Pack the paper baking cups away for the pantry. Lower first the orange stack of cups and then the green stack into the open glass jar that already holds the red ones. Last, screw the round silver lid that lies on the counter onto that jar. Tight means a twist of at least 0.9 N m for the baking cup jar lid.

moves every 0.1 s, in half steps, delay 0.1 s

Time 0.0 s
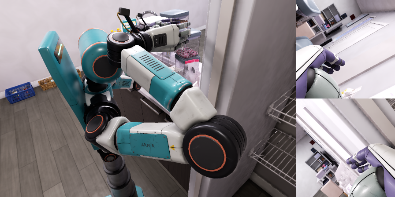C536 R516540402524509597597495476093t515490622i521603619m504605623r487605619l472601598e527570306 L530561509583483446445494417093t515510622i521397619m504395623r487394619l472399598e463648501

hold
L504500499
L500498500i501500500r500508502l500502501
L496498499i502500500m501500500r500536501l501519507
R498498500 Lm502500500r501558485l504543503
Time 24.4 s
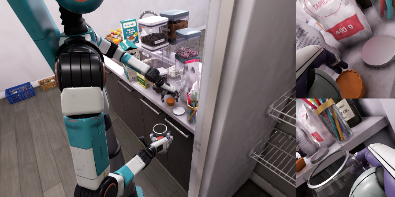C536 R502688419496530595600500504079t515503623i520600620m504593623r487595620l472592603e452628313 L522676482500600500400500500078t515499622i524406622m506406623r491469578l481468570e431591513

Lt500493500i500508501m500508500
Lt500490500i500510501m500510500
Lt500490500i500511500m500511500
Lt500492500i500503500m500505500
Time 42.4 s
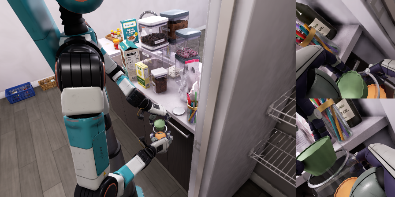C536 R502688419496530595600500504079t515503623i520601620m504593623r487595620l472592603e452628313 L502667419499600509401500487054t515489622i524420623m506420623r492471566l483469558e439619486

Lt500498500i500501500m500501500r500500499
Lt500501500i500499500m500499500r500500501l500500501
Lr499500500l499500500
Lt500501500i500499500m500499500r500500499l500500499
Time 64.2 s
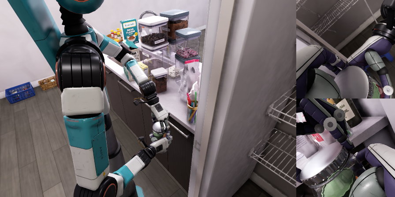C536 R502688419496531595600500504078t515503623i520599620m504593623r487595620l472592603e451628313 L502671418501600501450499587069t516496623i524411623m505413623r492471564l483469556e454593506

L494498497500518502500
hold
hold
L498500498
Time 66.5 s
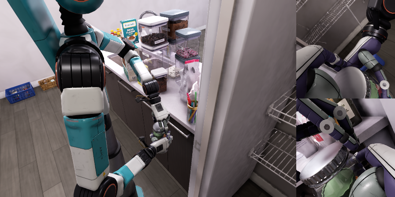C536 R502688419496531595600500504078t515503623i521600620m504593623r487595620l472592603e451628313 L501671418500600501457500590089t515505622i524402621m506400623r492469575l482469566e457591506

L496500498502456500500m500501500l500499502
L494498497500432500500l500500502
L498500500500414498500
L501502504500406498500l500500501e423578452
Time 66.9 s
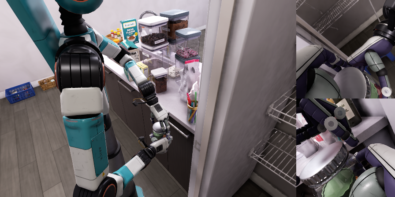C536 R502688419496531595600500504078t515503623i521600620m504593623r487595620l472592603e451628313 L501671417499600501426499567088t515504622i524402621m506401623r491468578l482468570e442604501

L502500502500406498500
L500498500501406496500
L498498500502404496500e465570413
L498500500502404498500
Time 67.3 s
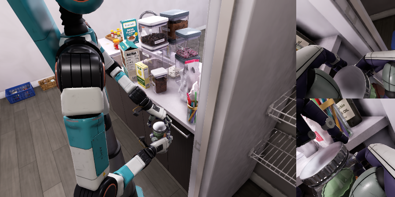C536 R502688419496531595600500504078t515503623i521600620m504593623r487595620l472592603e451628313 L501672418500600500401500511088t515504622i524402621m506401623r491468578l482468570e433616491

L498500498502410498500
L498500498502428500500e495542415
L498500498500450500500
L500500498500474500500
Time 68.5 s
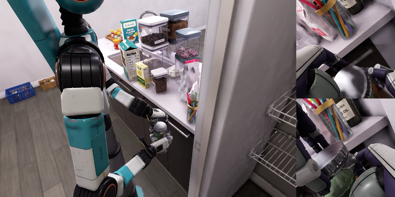C536 R502688419496531595600500504078t515503623i521600620m504593623r487595620l472592603e451628313 L501672418500600501421500439088t515504622i524402621m506401623r491468578l482468570e429630467

Lt500497500i500503501m500503500
Lt500495500i500505501m500505500
hold
Lt500495500i500504501m500505500
Lt500496500i500503501m500505500
Lt500496500i500506501m500505500
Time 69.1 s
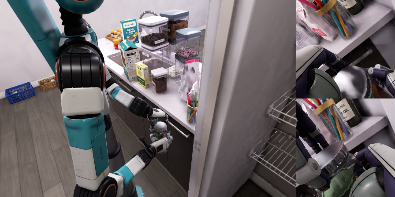C536 R502688419496531595600500504078t515503623i521600620m504593623r487595620l472592603e451628313 L501672418500600501421500439077t515499622i524407622m506407623r491468578l482468570e429630467

Lt500496500i500499500m500505500
Lt500494500i499503500m500503500
Lt501476498i499511501m500512499r500501496l501500498
L500500500t503460493i498522501m500521497l501501496
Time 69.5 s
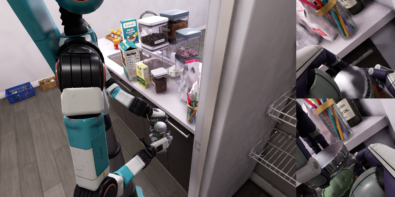C536 R501688419496531595600500504078t514503623i521600620m504593623r487595620l472592603e451628313 L501672418500600501421500439073t515496622i524408622m506409623r491468578l482468570e429630467

Lt504455490i498524501m500524496r500501496l502501496
Lt504453488i498527500m499527495r500501496l502501496
Lr500501496l502500496
L500500500t504453487r500501496l501501496
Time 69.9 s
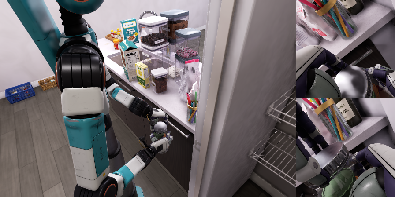C536 R502688419496531595600500504078t514503623i521600620m504593623r487595620l472592603e451628313 L501672418500600500421500439070t515495622i524410623m506411623r492469574l483469565e429630467

Lr500501496l501501496
Lr500501496l500500497
L498500500500502500500
L498500500500514500500r500501496l500500498
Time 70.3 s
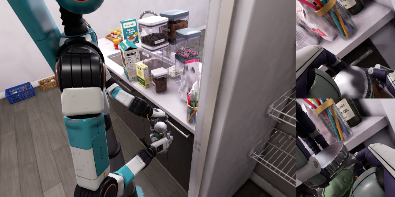C536 R502688419496531595600500504078t514503623i521600620m504593623r487595620l472592603e451628313 L502672418500600500421500439069t515495623i524410623m505411623r492471570l484470560e429630467

L498500500500528500500
L500500500500540500500t503453486r500500496l500499498
L500500500500548500500e506472561
L498500500498554500500
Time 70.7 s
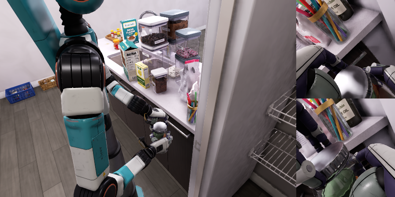C536 R502688419496531595600500504078t514503623i521600620m504593623r487595620l472592603e451628313 L501671418500600500409500459069t516495623i524410623m505411623r492471566l483469557e430625477

L500500500498554500500t502453486m501526495r500500497
Rt504546489i500486503r502490501 L498500500500554500500
L498500500500552500500
L498500500500542500500e517468542
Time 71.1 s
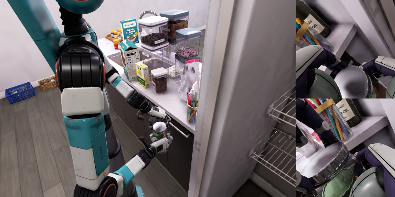C536 R502688419496531595600500504078t514503623i520600620m504593623r487595620l472592603e451628313 L501672418500600500400500494069t516494623i524410623m505411623r492471564l483469556e431620486

L498500500498530500500
L500500500498516502500
hold
L498500498
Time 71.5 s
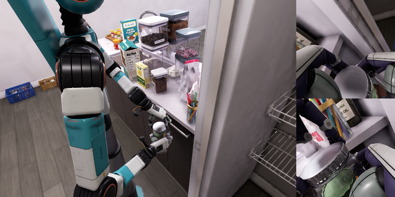C536 R502688419496531595600500504078t515503623i520600620m504593623r488595620l472592603e451628313 L502672418500600500402500518069t515494623i524410623m505411623r492471564l483469556e433614493

hold
L496500499500502500500t501453486
L496500499500510500500
R502498500 L500500500502520500500
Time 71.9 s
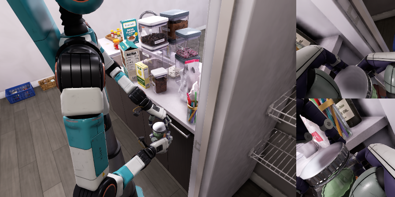C536 R501688418496531595600500504078t515503623i520600620m504593623r488595620l472592603e451628313 L501672418500600500402500519069t515494623i524410623m506411623r492471564l483469556e433614493

R504498501 L502500502502530500500
L500500500500534500500
L498500500500530502500
R500498500 L498500500500524502500
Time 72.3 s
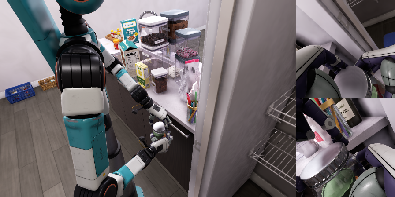C536 R502688419496531595600500504078t515503623i520600620m504593623r488595620l472592603e451628313 L502672418501600500408501540069t514494623i524410623m506411623r492471564l483469556e437609498

R500498500
hold
hold
L496500498500514500500
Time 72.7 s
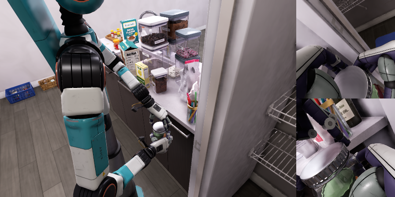C536 R502688419497531595600500503078t515503623i520600620m504593623r488595620l472592603e451628314 L502672418500600500411500547069t515494623i523410623m505411623r492471564l483469556e438608499

L498500500500528500500
L498500500500532502500
L498500500500530502500e532470516
Rr500491501 L496500498500520500500t496454486
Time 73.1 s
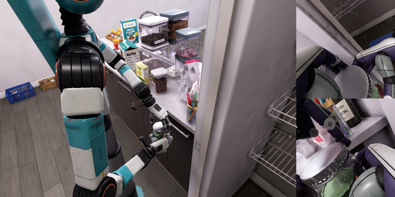C536 R502688419497531595600500503078t515503623i520600620m504593623r488595620l472592603e450628314 L502672418500600500421500561069t519494623i522409622m504412623r492471564l483469556e442603503

hold
Lt493454486m503525495
hold
L496500498500508502500t491454486
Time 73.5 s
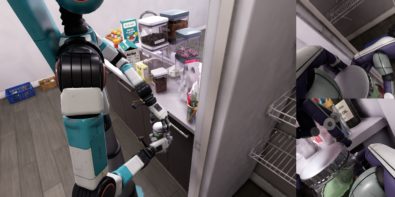C536 R502688419498531595600499502078t515503623i520600620m504593623r487595620l472592603e450628314 L502672418501600500423501564069t520494623i522409622m504412623r492471564l483469556e443602503

L496500498500520502500
L496500498500532500500
L494500497500526500500t490454486i501528500
L494500497
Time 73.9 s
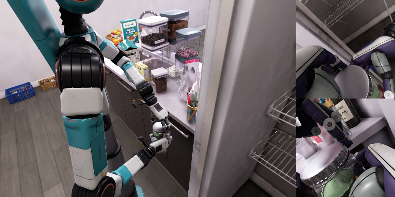C536 R502688419499531595600499502078t516503623i520600620m504593623r487595620l472592603e449628314 L502672418501600500430501572069t520494623i522409622m504412623r492471564l483469556e446600504

Lt488454485
hold
hold
Rt501546489i501486503 L497502496502514500500
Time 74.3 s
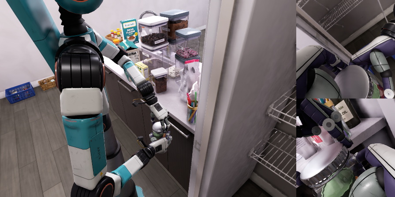C536 R501688419499531595600499501078t516503623i520600620m504593623r487595620l472592603e449628314 L501671418501600499432501573069t518494623i523409622m504412623r492471564l483469556e446599505

L497500496502520500500t489454485
L495500495500518502500
hold
hold
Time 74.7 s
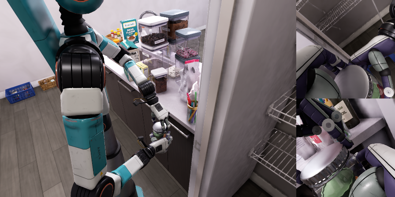C536 R502688419500531595600499501078t516503623i520599620m504593623r487595620l472592603e449628314 L502672418500600500437500577069t517494623i524409622m504411623r492471564l483469556e448597505

L498500500500500500500t489455485m504526494
hold
hold
Rt500546489i502486503 L498500498
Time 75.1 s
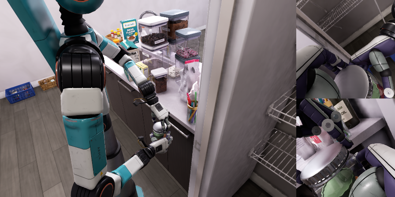C536 R502688419500531595600499501078t516503623i520599620m504593623r487595620l472592603e449628314 L502672419500600499434501575069t515493623i525409622m505411623r492471564l483469556e447598505

L500500500500500500500
hold
hold
hold
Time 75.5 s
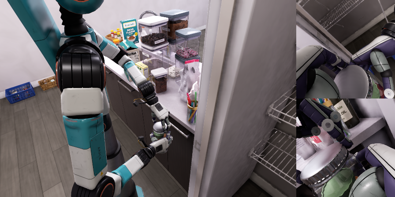C536 R502688419499531595600500501078t516503623i520600620m504593623r487595620l472592603e449628314 L502672419500600499432501573069t514493623i526409622m506411623r492471564l483469556e446599505

Rt499546489 Lt493456487i497527500m502526495
Lt495478497i498513501m501512499r500500499
Lt499500500i500499500m500499500r500500499
Lt499500500r499500500
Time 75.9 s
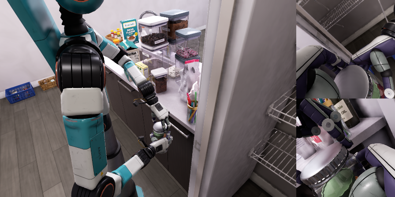C536 R502688419498531595600500502078t515503623i521600620m504593623r487595620l472592603e449628314 L502672419500600499432501574071t516495623i525408622m505411623r492471564l483469556e446599505

Lt498500500i501499500r499500500
Lt499499500m501499500r500500499
Lt499500500i500499500m501498500r500500499
L500498500t499503499i500495499m501494500r500500501l500500501
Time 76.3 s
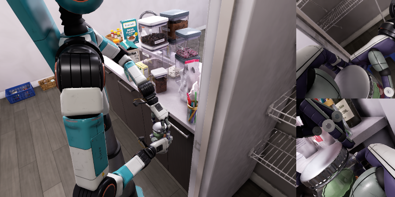C536 R502688419497531595600500504078t513503623i521599620m504593623r487595620l472592603e451628313 L502672418500600499434501575075t515497623i526407622m505409623r492471564l483469557e447598505

Lt499508499i499493498m501491500r500499505l500501505
Lt500511499i498492498m500490500r500499506l500500509
Lt501508500l500501508
Rt504546489r501490501 Lt501503500i499498500m500497500r500500506l500499508
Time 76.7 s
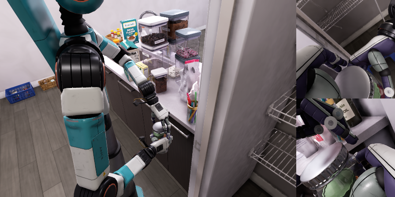C536 R502688419496531595600500504078t513503623i521599620m504593623r487596620l472592603e451628313 L502672419500600499434501575092t514506622i525399620m506399623r492471570l482469562e447598505

Lt501499500i500501500m500500499r499500505
Lm500501500l500498504
Lr499499502
Lm500501500r500499502l500499502
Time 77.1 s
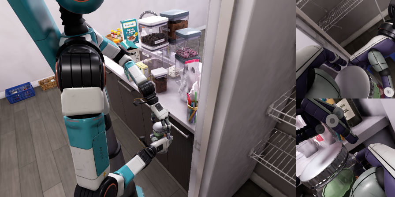C536 R502688419496531595600500504078t513503623i521599620m504593623r487596620l472592603e452628313 L502672419500600499434501575092t515506622i524399620m506398623r491470577l482468569e447598505

Ll500499502
Lr500499501
Rt505546489i500487503l499499500 L496500498500498500500
L492500497498494500500
L492500497498486500500
Rl500503499 L496500499496478501500
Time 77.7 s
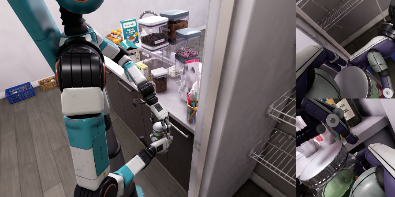C536 R502688419496531595600500504079t514503623i521600620m504593623r487595620l471591603e451628313 L501672418500600498432501573092t515506622i524399620m506399623r491469578l481467570e445600504

L498500500496472501500
L498500500496468501500
L498498500494466501500
Rl501498501 L498500500494466501500
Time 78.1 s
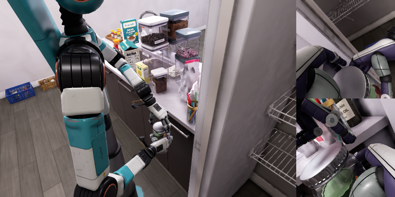C536 R502688419496531595600500504079t514503623i521600620m504593623r487595620l472594602e451628313 L501672418500600495419502559092t515506622i524399620m506399623r491469578l481467570e439604503

L500500500494468501500
L500500500494468501500
Rt504546489l500498501 L498500502494466501500
L496500501494466503500e476520481
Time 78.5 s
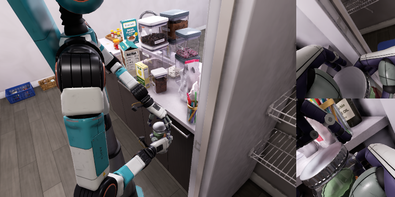C536 R502688419496531595600500504079t514503623i521600620m504593623r487595620l472592603e451628313 L501672418500599490406504533092t515506622i524399620m506399623r491469578l481467570e430611498

L496500499496466503500
Ri499486503l500501500 L498500500496468501500
L500500500496470501500
L500500500496472501500
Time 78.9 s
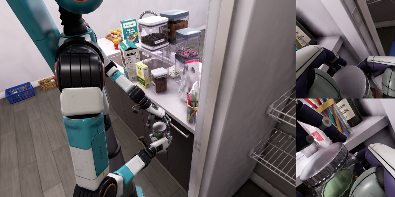C536 R502688419496531595600500504079t515503623i520600620m504593623r487595620l472592603e451628313 L500672418501599485400502508092t515506622i524399620m506399623r491469578l481467570e425615493

L498500498496476501500
L498500500498484500500
Rm500484499l500499500 L498500500498492500500
hold
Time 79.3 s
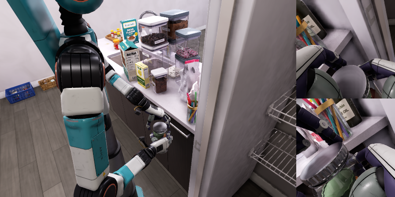C536 R502688419496531595600500504079t515503623i520600620m504593623r487595620l472592603e451628313 L500672418503599483400502493092t515506622i524399620m506399623r491469578l481467570e423618490

hold
Rl499502499 Lt500498500i500499500m500502500
Ri501486503l499504499 L500498500t500495500i500501501m500505500
Lt500495500m500505500
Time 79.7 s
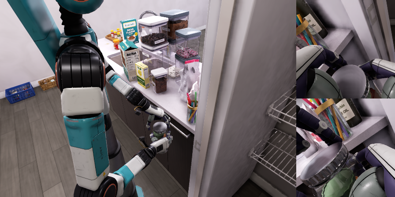C536 R502688419496531595600500504079t515503623i520600620m503593623r487595620l472592603e451628313 L500672418503598483400502492091t515505622i524399620m506400623r491469578l481467570e423618490

Rl500503499 Lt500495500i499502501m500505500
Rl500499500 Lt500495500i500504501m500501500
Lt500495500i500504501
Lt500495500i500504501
Rl500503499 Li500497499
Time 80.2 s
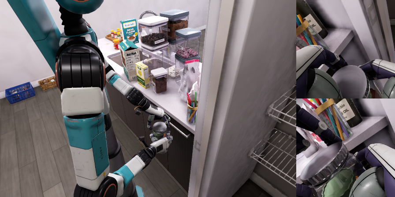C536 R502688419496531595600500504078t515503623i520599620m503593623r487595620l472594602e451628313 L501672418503598483400502492080t515498622i524403621m506403623r491469578l481467570e423618490

Lt500497500
Lt500497500
Li500496499
Rl500498501 Li500496499
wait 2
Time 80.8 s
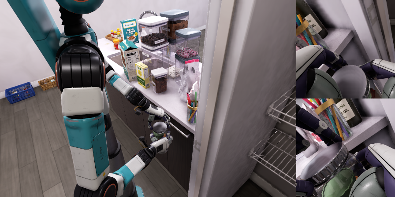C536 R502688419496531595600500504078t515503623i520599620m503593623r487595620l472597601e451628313 L500672418503598483400502492078t516493622i524398620m506403623r491469578l481467570e423618490

Rl500498501
hold
hold
Rl500498501
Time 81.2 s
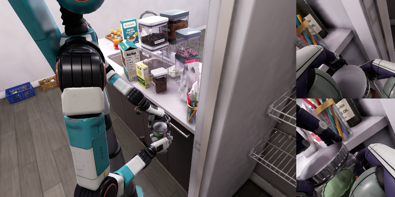C536 R502688419496531595600500504078t515503623i520599620m503593623r487595620l472594602e451628313 L501672418503598483400502492078t516493622i524396619m506403623r491469578l481467570e423618490

Lt500493500i499505501m500506500r500500499l501500500
Lt501475497i499513504m500516500r500501496l501501497
Rr500490501l500498501 Lt503460490i499521504m500524498l502501496
Lt503460489i499519503m500526498r500501496
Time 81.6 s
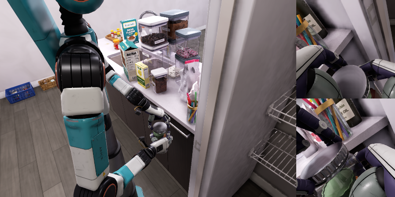C536 R502688419496531595600500504078t515503623i520599620m503593623r487595620l472592603e451628313 L500672418503598483400502493073t516490622i523401621m506404623r491469577l482468570e423618490

Lt503459488i499519503m500529497r500501496l502500496
Rt502546489i500486503r501490501l500502499 L500498500m500529496r500501496l501500496
L500496500r500501496
L498494500t503458487i498517502r500501496l501501496
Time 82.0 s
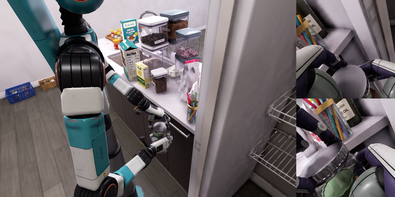C536 R502688419496531595600500504078t515503623i520600620m503593623r487595620l472591603e452628313 L500672418503598483400502493070t516489623i524405622m506405623r492470573l483469564e423618490

Ri501486503l500498501 Lr500501496l501500496
L500496500
Lr500501496l500500497
Rl500501500
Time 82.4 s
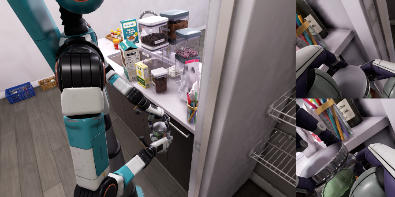C536 R502687419496531595600500504079t515503623i521600620m504593623r487595620l472591604e451628313 L500671418503598483400501492070t515489623i524405622m506405623r492472567l483469558e423617490

Lt504457486r500500496
Rt501533495i500490502m500488500r500493501
Rt500510500i500497501m500497500r500498500l500499500
Rt500499500i500501500m500501500r500501500l500499500
Rl500501500 Lr500499497
Rt500501500i500501500m500501500r500501500l500501500
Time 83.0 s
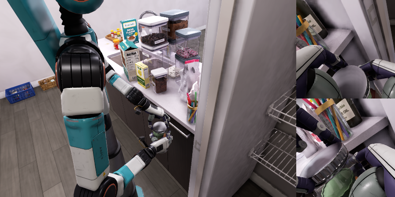C536 R502687419496531595600500504083t515500623i521601620m504594623r487596620l472591603e451628313 L501671418503598482400501492070t516490623i524405622m506405623r492472565l483469557e423618490

Rt500501500i500501500m500501500r500502500
Rt500499500i500502499m500504500r500504500l500503499
Rt500494500m500508500r500507500l500506497 L500496500
Rt500487499m500509500r501504501l500508496
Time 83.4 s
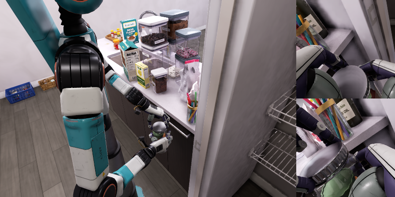C536 R502688419496531595600500504088t515498623i521604619m504598624r487600620l472595602e451628313 L500671418503598483400502492070t516490623i524405622m506405623r492471564l483469557e423618490

Rt500490499r501502500l499507496
Rt500495499r500503499
Rt500501500r500503499 L500498498
R498500498
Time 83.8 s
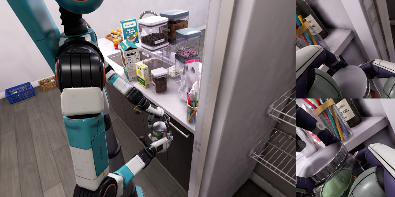C536 R502688419496531595600500504093t515489622i521604619m503605623r487604619l471602598e451628313 L500671418503598483400502492069t516490623i524405622m506405623r492471564l483469557e423618490

R500500488
R499498474i500499500 L498496502
R500498454
R502500436 L500494500
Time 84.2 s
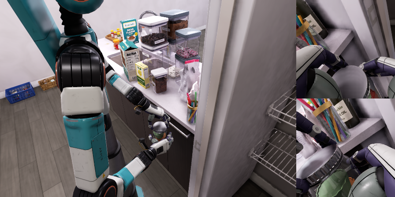C536 R502687415496531595600500504093t515490622i521603619m503605623r488605619l471602598e452627311 L500671418503598483400502492069t516490623i524405622m506405623r492471564l483469557e423618490

R503500428 L508486497
R502498434 L519472494502500500500e526500501
R502500452 L533452492
R502500470 L547432492
